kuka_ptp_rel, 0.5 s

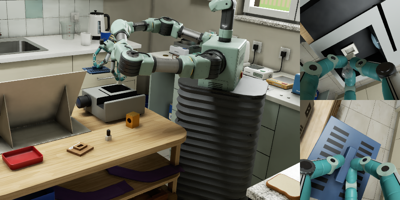R joints 104 2 -102 62 120 -61 113, 660 123 171, 35 45 -82, 79 -62 0, 7, tips 0 -18 145, 6 5 144, -6 6 143. L joints 94 45 -73 105 -136 140 68, 474 241 166, -1 1 -100, 49 87 0, 10, tips 0 8 146, 11 -7 146, -15 -8 146. Torso joints 322. Base. Camera -273 1824 703, 32 -88 -35, -93 -36 6

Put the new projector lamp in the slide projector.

R: PTP_REL {A1 0.03, A2 -0.02, A3 -0.02, A4 0.03, A5 -0.02, A6 0.01, A7 0.06}
R: GRIP(20.3)
L: PTP_REL {A1 -1.73, A2 -1.22, A3 0.04, A4 -0.68, A5 -0.14, A6 -1.57, A7 0.53}
L: GRIP(0.0)
